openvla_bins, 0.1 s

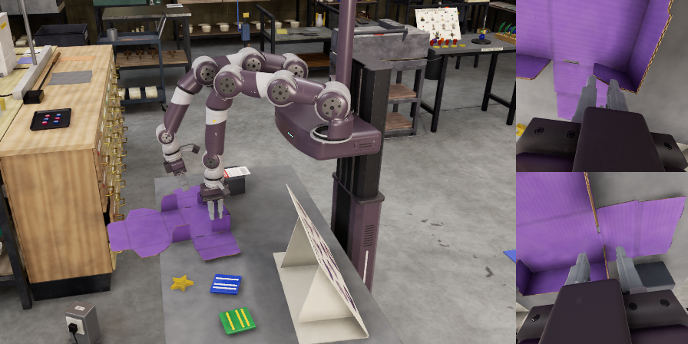R -283 50 1966, 24 84 49, -33 -41 85, 40. L -149 151 1808, 0 89 45, 94 -15 29, 19. Base. Camera 1026, -1 -89 -45

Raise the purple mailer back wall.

115 130 125 125 123 136 108 128 128 128 128 128 128 52 128 128 128
